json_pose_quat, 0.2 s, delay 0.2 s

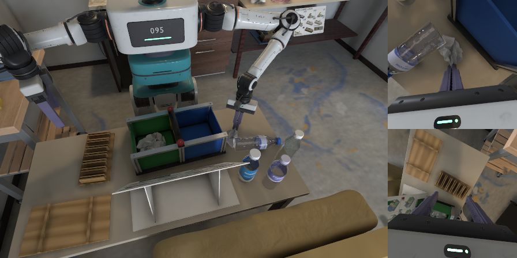R 367 -371 1082, 0 0 -100, -95 -30 0, 90. L 317 320 787, 13 -8 -99, -53 -85 0, 3. Base. Camera 928 -20 1616, -61 13 -79, 19 98 1
{"right": {"position": [0.367, -0.371, 1.082], "rotation": [0.001, 0.807, -0.590, -0.001], "gripper": 0.090}, "left": {"position": [0.317, 0.320, 0.787], "rotation": [0.019, 0.959, -0.272, 0.072], "gripper": 0.003}, "base": [0.000, 0.000, 0.000]}

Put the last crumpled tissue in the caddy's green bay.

{"left": {"position": [0.313, 0.329, 0.788], "rotation": [0.019, 0.960, -0.272, 0.072], "gripper": 0.000}}
